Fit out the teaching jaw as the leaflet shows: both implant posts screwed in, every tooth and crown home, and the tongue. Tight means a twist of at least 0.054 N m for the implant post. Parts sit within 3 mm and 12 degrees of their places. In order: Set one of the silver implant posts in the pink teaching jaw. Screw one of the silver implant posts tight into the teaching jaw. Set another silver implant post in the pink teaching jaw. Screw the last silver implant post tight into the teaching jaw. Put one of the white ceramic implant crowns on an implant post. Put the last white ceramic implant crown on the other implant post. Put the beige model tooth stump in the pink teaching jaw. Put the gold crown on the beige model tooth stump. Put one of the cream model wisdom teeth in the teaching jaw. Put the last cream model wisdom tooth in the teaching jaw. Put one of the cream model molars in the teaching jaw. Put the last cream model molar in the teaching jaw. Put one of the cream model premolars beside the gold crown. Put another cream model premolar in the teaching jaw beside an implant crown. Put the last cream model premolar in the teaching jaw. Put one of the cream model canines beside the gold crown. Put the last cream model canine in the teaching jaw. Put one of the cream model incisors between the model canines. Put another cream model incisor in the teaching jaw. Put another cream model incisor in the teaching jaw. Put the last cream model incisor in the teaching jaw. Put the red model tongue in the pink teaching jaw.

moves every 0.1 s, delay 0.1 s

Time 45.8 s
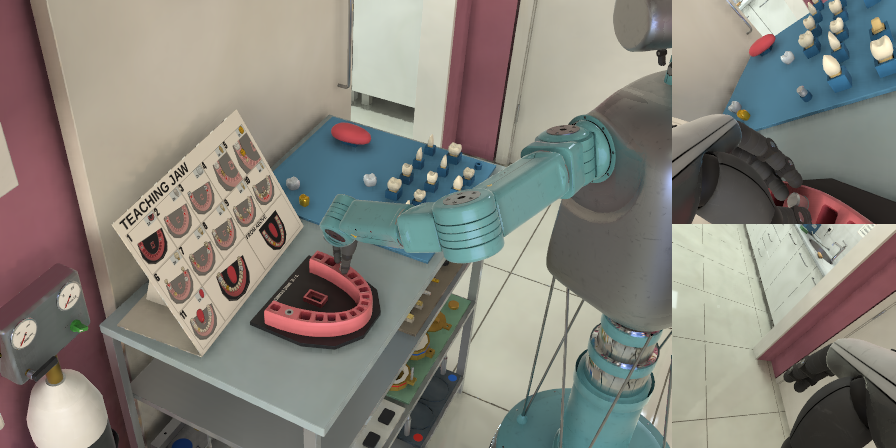C539 R682716682500600500469500595096t515488623i521606624m504606625e754702654 L505768553501600501514501401017t515469625i524437626m506437625e549688483

L500500500500502500500t500495500i499505500m500504500
L500500500499504500500i499506500m500505500
L500500501499506500500t500495500i500506500m500505500
L500500501500509500500t500496498i500502499m500501499
L500501501500520500500t501488496i499504498m500503498
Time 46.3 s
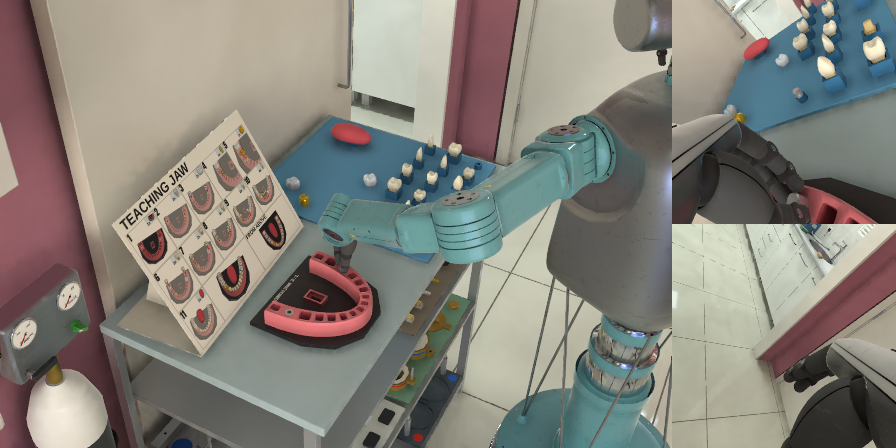C539 R682716682500600500469500595096t515488623i521606624m504606625e754702654 L505768553501600500509500400010t515467625i524443626m506442625e548688483

L500500501500532500500t502481493i498506497m500506497
L500500501501538500500t502477491i498509496m500508496
L500500502501540500500t502473488i498512495m499510495
L500499502500540500500t500474488m499509495
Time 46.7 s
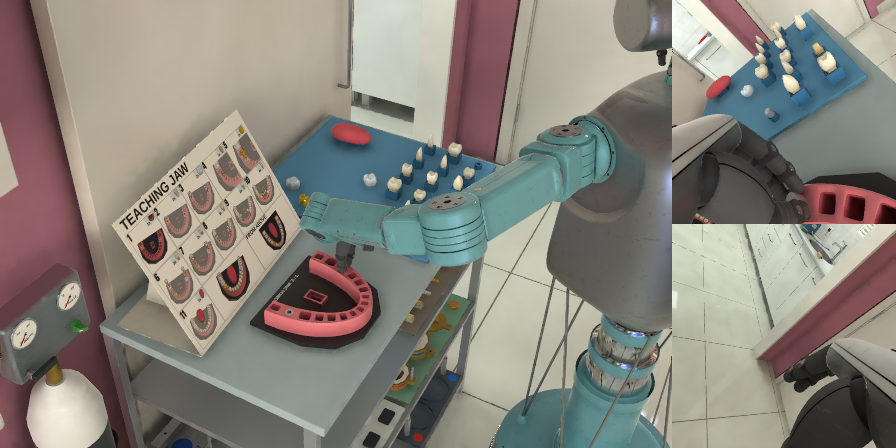C539 R682716682500600500469500595096t515488623i521606624m504606625e754702654 L505768552500600500470500405005t518464624i523444625m506444624e543693488

L501499502500540500500i498513495
L501499502500540500500t496476489
L502499502500540500500t495477490i497512495m500507496
L502499502500540500500t493479491m501506497
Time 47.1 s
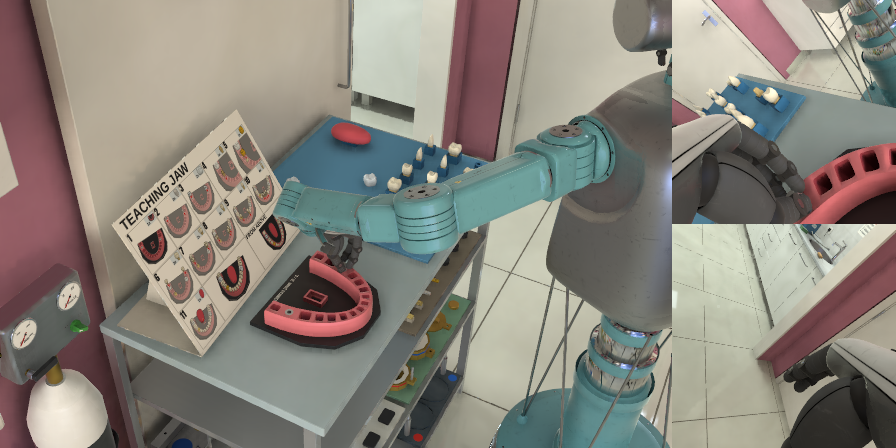C539 R682716682500600500469500595096t515488623i521606624m504606625e754702654 L504768552500600500423500436001t522461623i525444625m505446623e535696499

L502498501500540500500t491482492i497511495m501504498
L502498501500540500500t489484493m501502498
L501498500500539500500t486486494i497512495m500500499
L501498500500538500500t485488495i497511496m500498500
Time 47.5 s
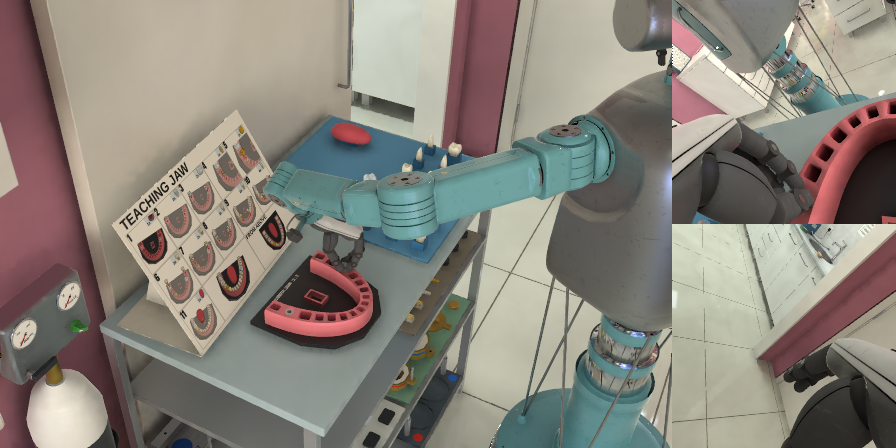C539 R682716682500600500469500595096t515488623i521606624m504606625e754702654 L505769553500600500401500488000t525459622i524443625m506449622e529698510

L501498500500534500500t484491496
L501498500500521500500i498513495m501497501
L500498500500508501500t492491497i498511497m501499501
Li498510497
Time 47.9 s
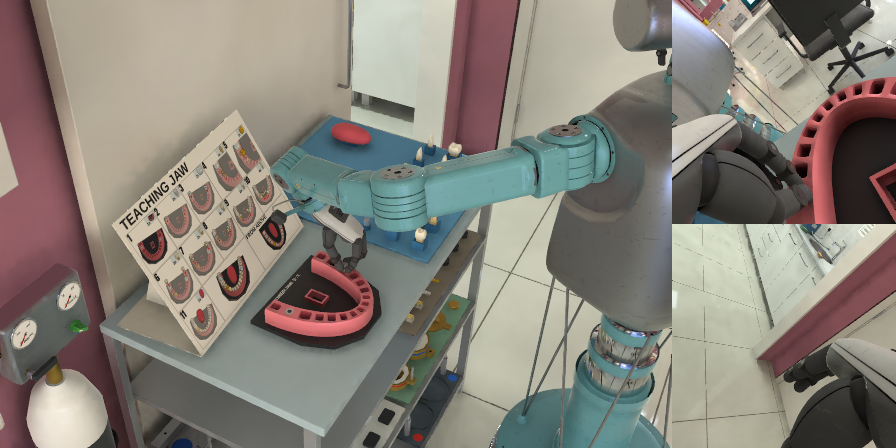C539 R682716682500600500469500595096t515488623i521606624m504606625e754702654 L505769553501600500405501532000t526456621i524441625m505451621e527700516

Lt491492497
Lt494494498i498510497
L500498499500497500500t493501500i499505498m501494502
L500498499499494500500t491512502i500496499m501486503
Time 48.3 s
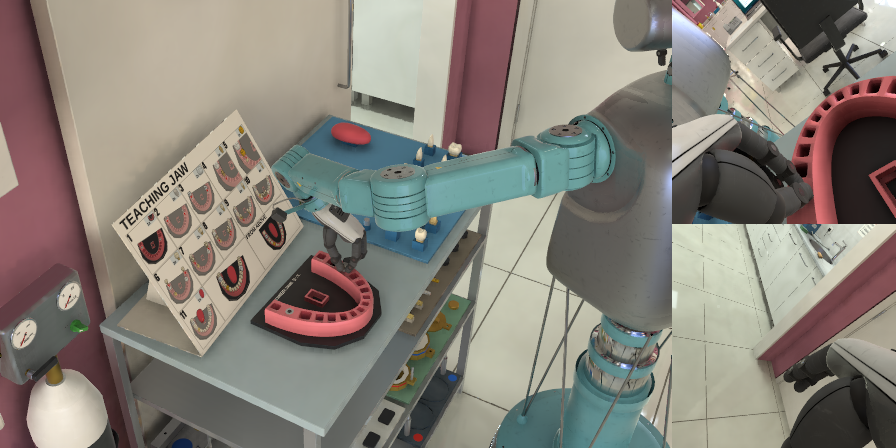C539 R682716682500600500469500595096t515488623i521606624m504606625e754702654 L505768553500600500406500533000t528455622i524441626m505451622e527700516

L500498499499490500500t490520503i500491500m501482503
L500498499500486500500t489519502i500491499m501480503
L500498499500483500500t493512501i500493500m500486502
L500496500500483500500t497504500i500497500m500496501
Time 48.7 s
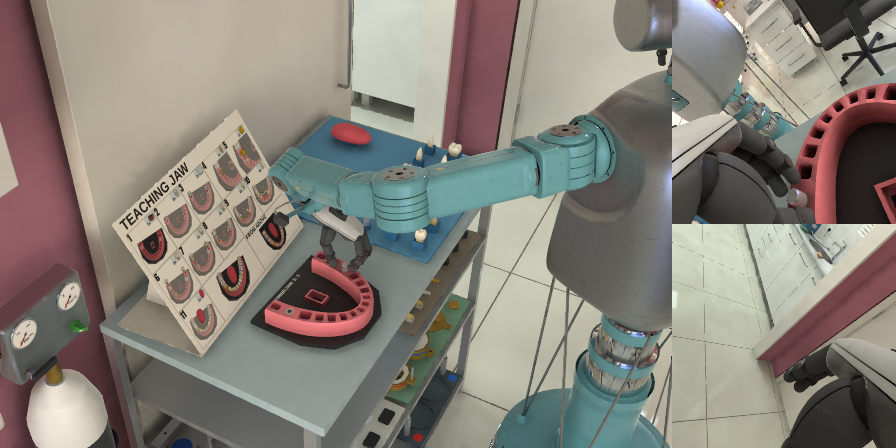C539 R682716682500600500469500595096t515488623i521606624m504606625e754702654 L505768553500600500401500517027t517474624i524432625m507432625e527699514

L500485500500489500500
L500476500500495500500
L501475502500494500500
L501480505500490500500
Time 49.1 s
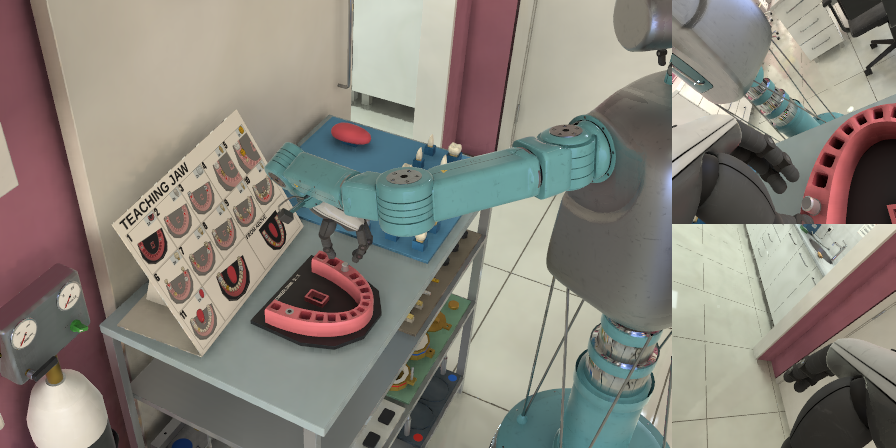C539 R682716682500600500469500595096t515488623i521606624m504606625e754702654 L505761553500600500400500502031t515476624i524430625m506430626e529698511

L502487507500487500500
L502492508500485499500
L502496507500485499500
L502498507500485500500
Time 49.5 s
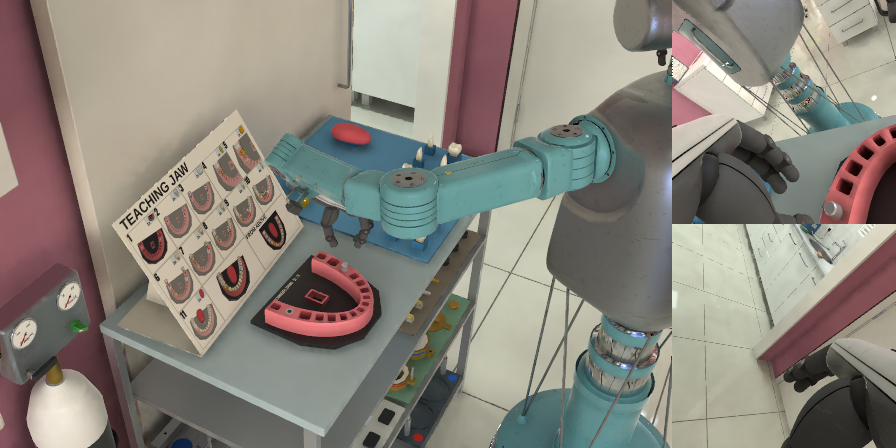C539 R682716682500600500469500595096t515488623i521606624m504606625e754702654 L506756556501600500401500483031t515476624i524430625m506430626e530697508

L502499507501485500500
L502499508501485500500
L502499508500485500500
L502499508500484500500
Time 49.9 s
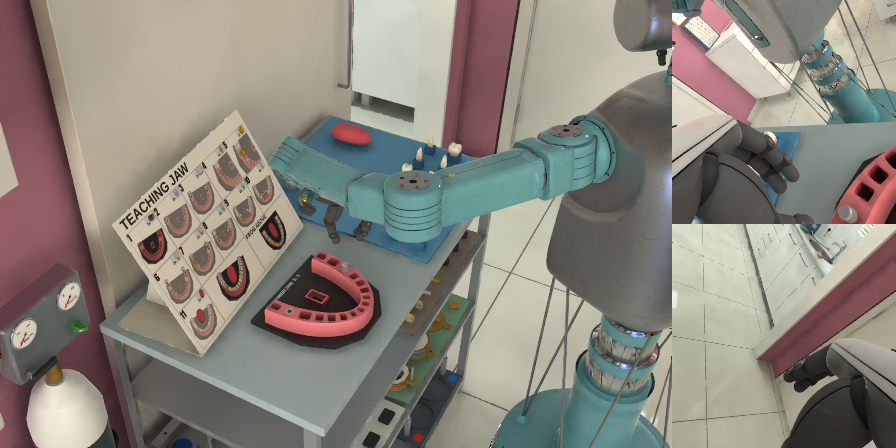C539 R682716682500600500469500595096t515488623i521606624m504606625e754702654 L507755559500600500408500462030t515476624i524430625m506430626e531696505

Re499500500 L502500508500482500500e506502490
L503500508500481500500
L503500509500481500500
L503500509500481500500
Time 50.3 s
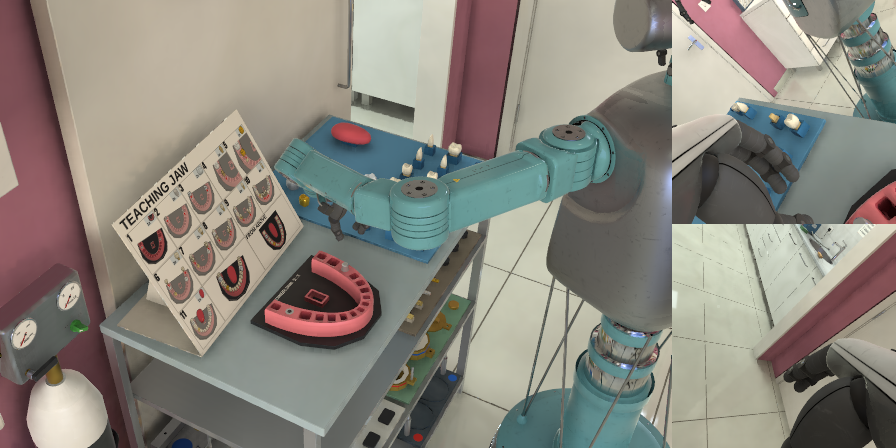C539 R682716682500600500469500595096t515488623i521606624m504606625e754702654 L508755562500600500421500439030t515476624i524430625m506430626e533696501

L502500510501481500500
L502500510501481500500
L503500509500480500500
L503500509500480500500
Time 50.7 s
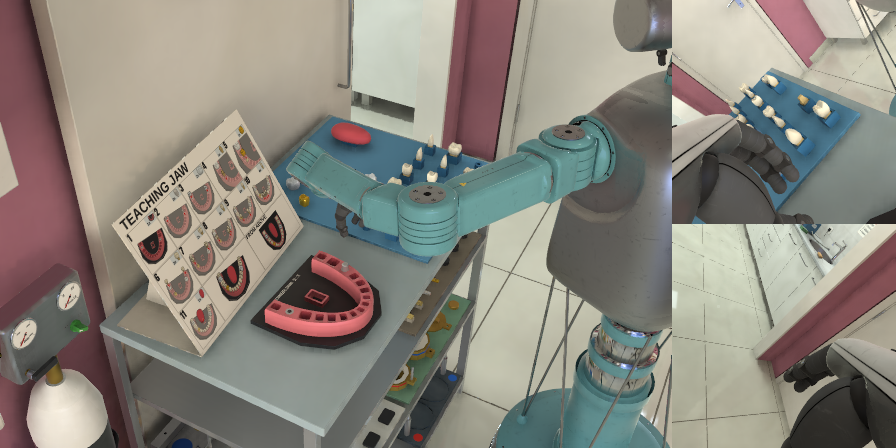C539 R682716682500600500469500595096t515488623i521606624m504606625e754702654 L509755567500600500441500419030t515476624i524430625m506430626e536696497

L503500509500481500500
L502500509501481500500
L502500510501481500500
L503499509500480500500
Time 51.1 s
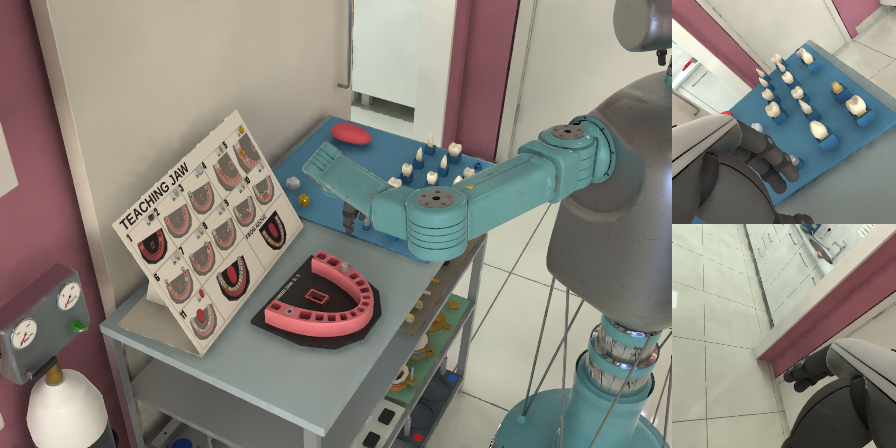C539 R682716682500600500469500595096t515488623i521606624m504606625e754702654 L510755570500600500466500406030t515476624i524430625m506430626e539695493

L503499509500480500500
L503500509500481500500
L503500510500481500500
L503500510500480500500e504499495
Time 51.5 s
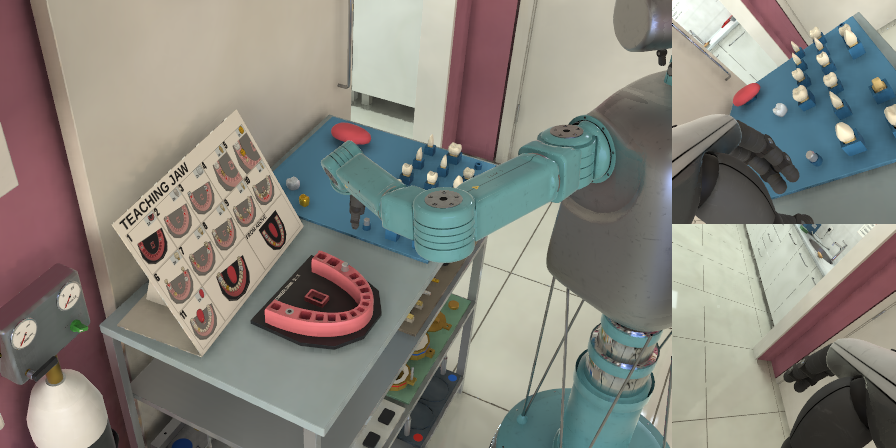C539 R682716682500600500469500595096t515488623i521606624m504606625e754702654 L511755574500600500494500400030t515476624i524430625m506430626e541693490

L503500510501480500500
L502500510501480500500
L503500509500481500500
L503500510500481500500
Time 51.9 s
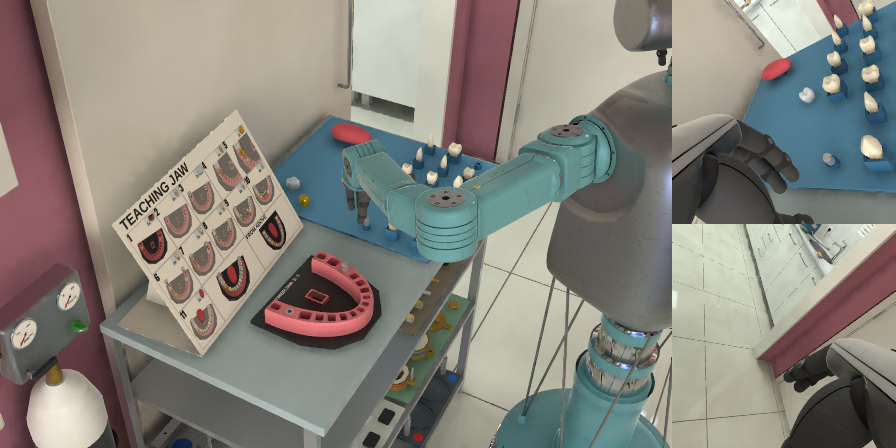C539 R682716682500600500469500595096t515488623i521606624m504606625e754702654 L513755578500600500523500403030t515476624i524430625m506430626e542692489

L503500510500480500500
L502500509500480500500
L502500509500480500500
L503500510500480500500
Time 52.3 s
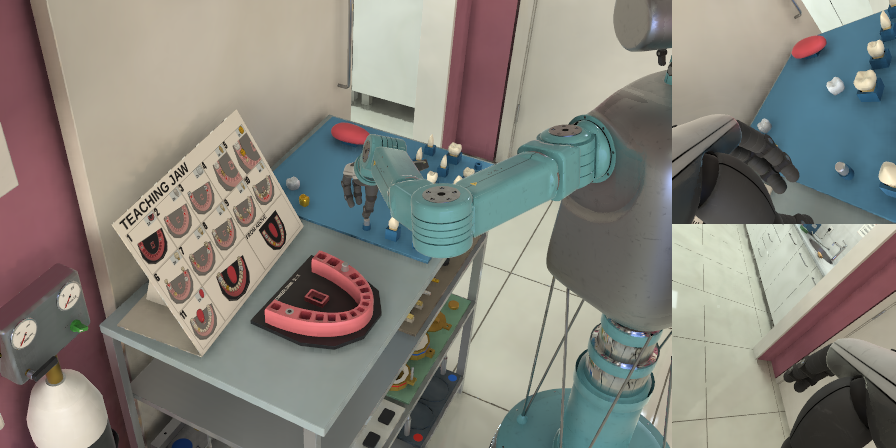C539 R682716682500600500469500595096t515488623i521606624m504606625e754702654 L514755582500600500549500413030t515476624i524430625m506430626e541692491

L503500510500480500500
L502500510500480500500
L502500509500480500500
L503500509500480500500
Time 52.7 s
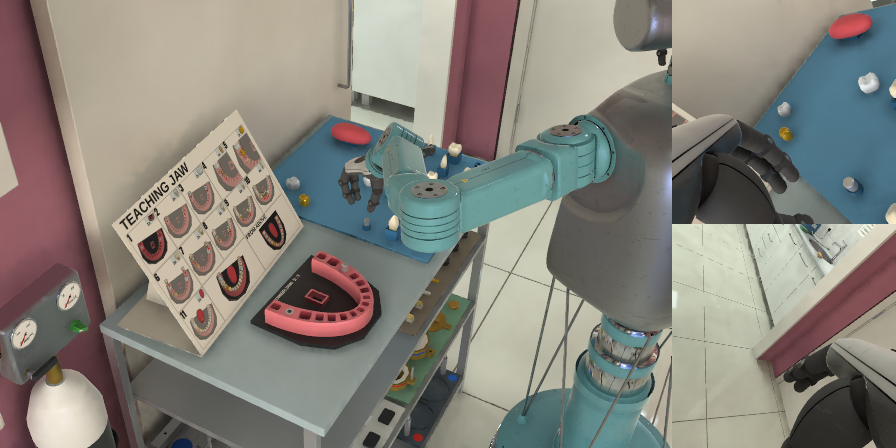C539 R682716682500600500469500595096t515488623i521606624m504606625e754702654 L515755586500600500572500431030t515476624i524430625m506430626e537693496

L503500510500480500500
L503501510500481500500
L503502510500481500500
L503503509500480500500
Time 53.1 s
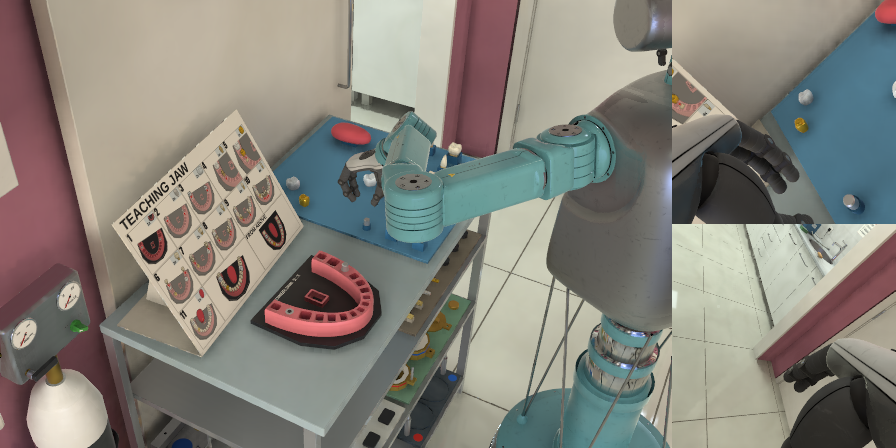C539 R682716682500600500469500595096t515488623i521606624m504606625e754702654 L516755590500600500589500454030t515476624i524430625m506430626e531696505

L502505509500480500500
L502507510499481500500
L503512510499481500500
L503517509500482500500
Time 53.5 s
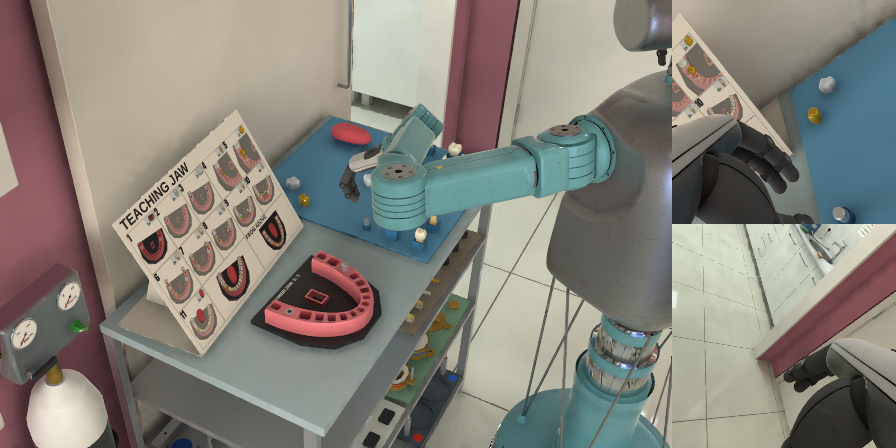C539 R682716682500600500469500595096t515488623i521606624m504606625e754702654 L517758594500600500598500481030t515476624i524430625m506430626e527699517

L502523506500487500500e495507523
L501524503500492500500
L500515502
L501506501
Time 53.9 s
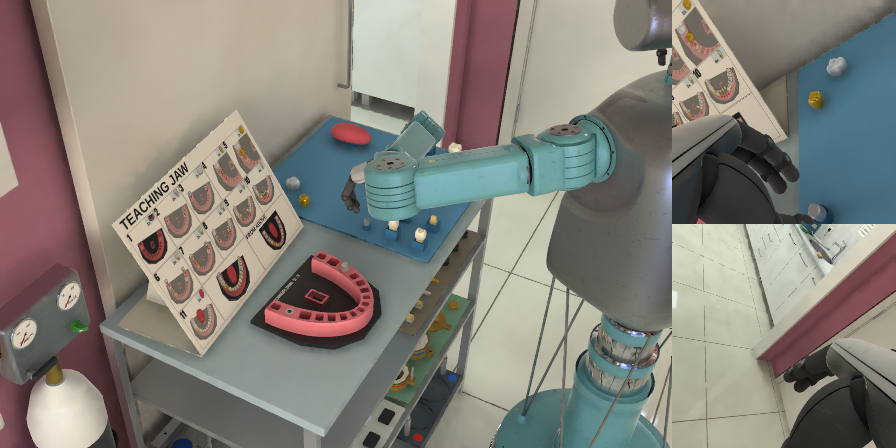C539 R682716682500600500469500595096t515488623i521606624m504606625e754702654 L518767597500600500600500498030t515476624i524430625m506430626e525703526

hold
hold
L500507499t500494500i500506500m500507499
L499513499t500488500i500512500m500512499
L499516499t500495500i500505500m500504500
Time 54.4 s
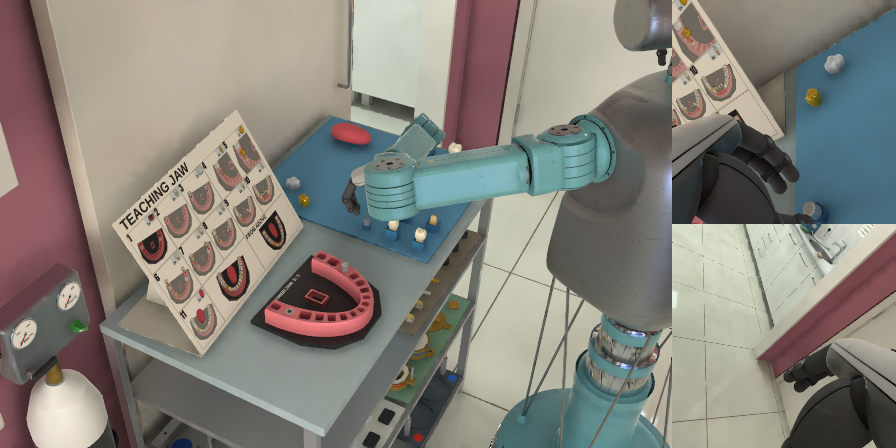C539 R682716682500600500469500595096t515488623i521606624m504606625e754702654 L518768597500600500600500498028t515475624i524432626m506432626e525703527

L500516500t501488497i499505498m500505498
L500511500t500499500i500503500m500502500
L500506500t500498500i500504500m500504500
Lt500505501m500503501
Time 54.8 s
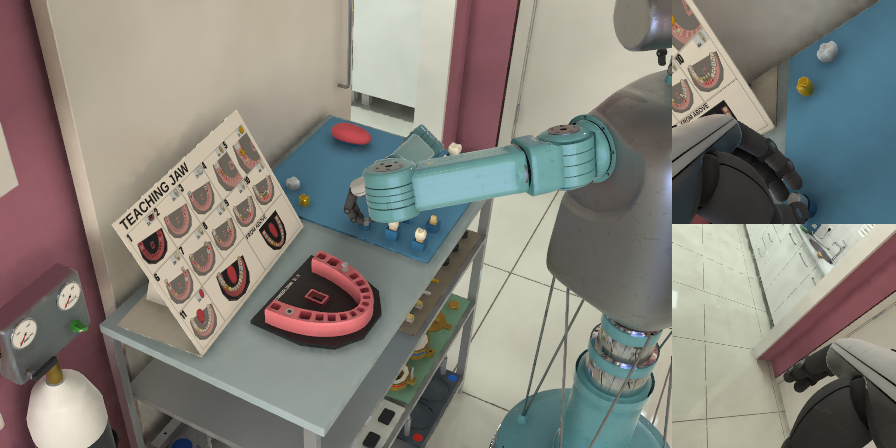C539 R682716682500600500469500595096t515488623i521606624m504606625e755702654 L518774597500600500600500498009t515465623i524440625m506440624e525705528

Lt501489496i499504498m500504498
Lt503476491i498509496m499509495
Lt503470486i497512494m499511493
Lt503474487i497513494m499512493
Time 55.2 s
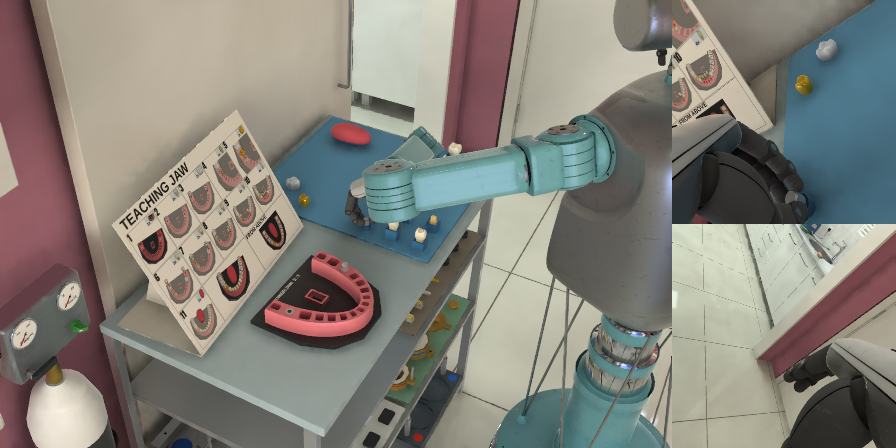C539 R682716682500600500469500595096t515488623i521606624m504606625e754702654 L518775597500600500600500498005t516463623i524443625m506443624e525706528

Lt503474488i497515494m499513493
L499498500t502475489
L499491500
L500481500t502477490i497514494m500511495
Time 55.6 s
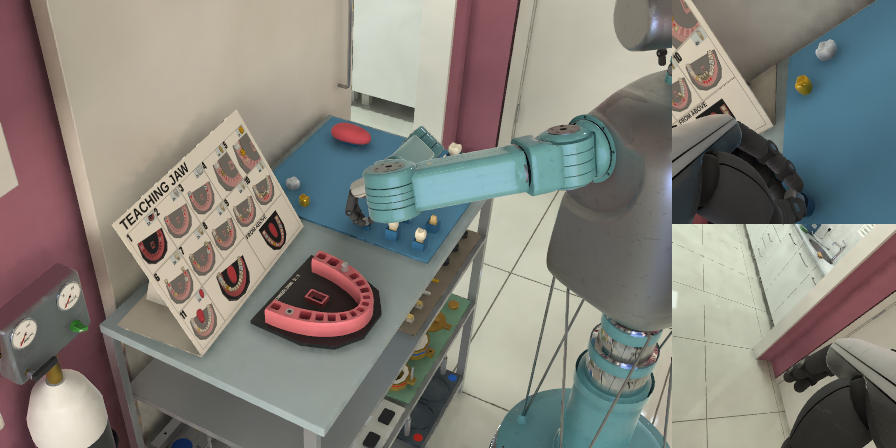C539 R682716682500600500469500595096t515488623i521606624m504606625e755702654 L518775597500600500600500498003t516461623i524443625m505444624e525706528

L500470499t502480491i497513494m501510495
L500464500499500500500t501482493i498512495m501509496
L500464500t501483493m501508496
L500470500t500484494i498511496
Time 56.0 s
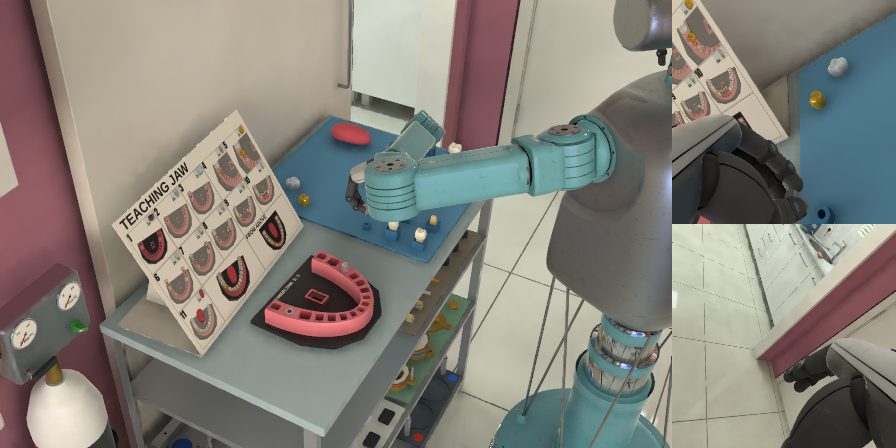C539 R682716682500600500469500595096t515488623i521606624m504606625e754702654 L518763596500600500600500498003t516461623i524442625m506444624e525702526

L500482500t500485494i497510496m500507496
Lt500486495i497509497m499507497
Lt500486495m499506497
hold
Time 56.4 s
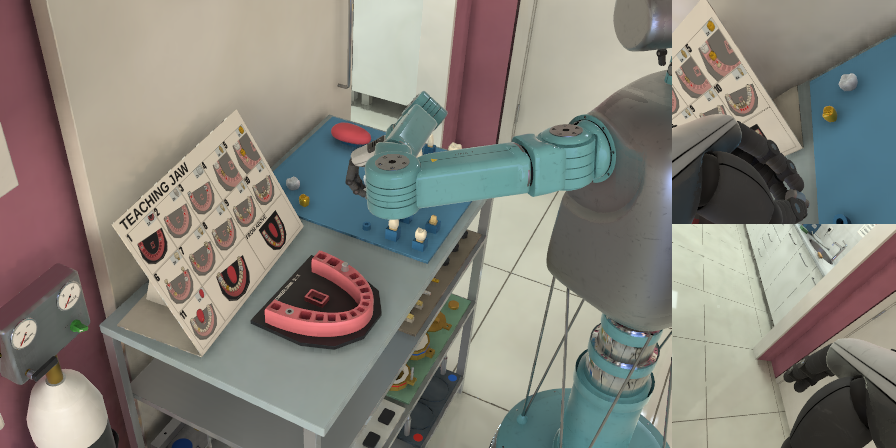C539 R682716682500600500469500595096t515488623i521606624m504606625e754702654 L518755596500600500600500498004t516462623i524443625m506443624e525700525

B500501501
B500508511
B500520528
B500532545
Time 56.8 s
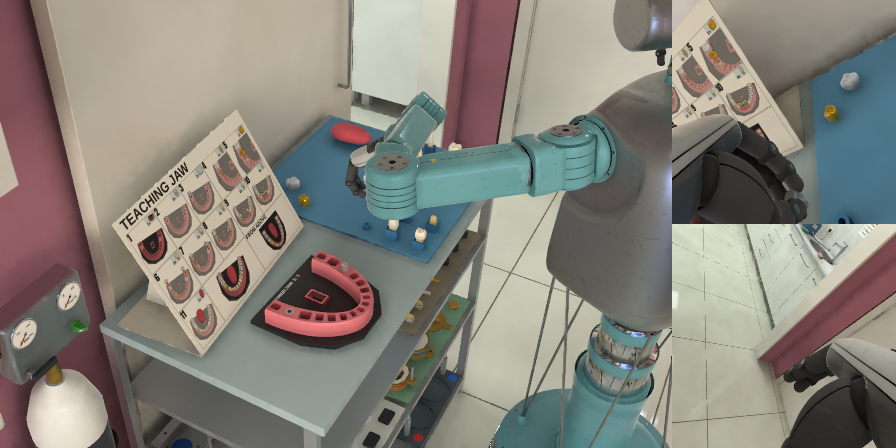C539 R681716682500600500468500595096t515488623i521606624m504606625e752702654 L517755595500600499600500499004t515462623i524443625m505443624e524700523

B500540555
B500540555
B500533546
B501521530
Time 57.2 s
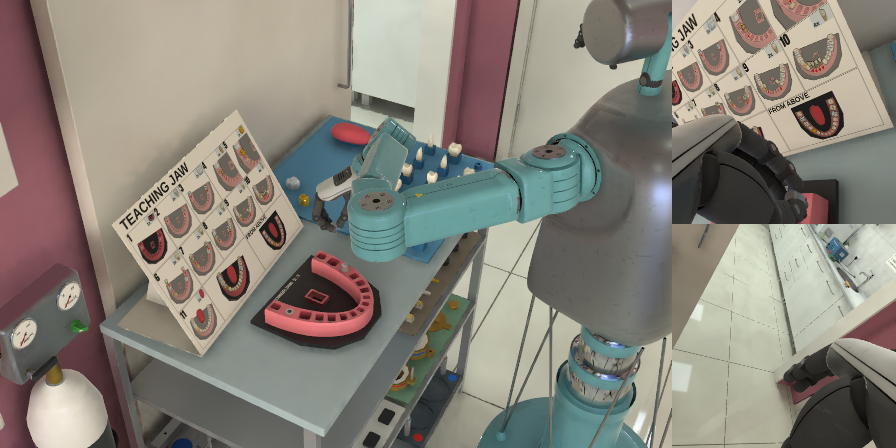C539 R647716675500600500454500589096t515488623i521606624m504606625e723702659 L498755564500600500599500515004t515462623i524443625m505443624e517700495

hold
hold
hold
hold
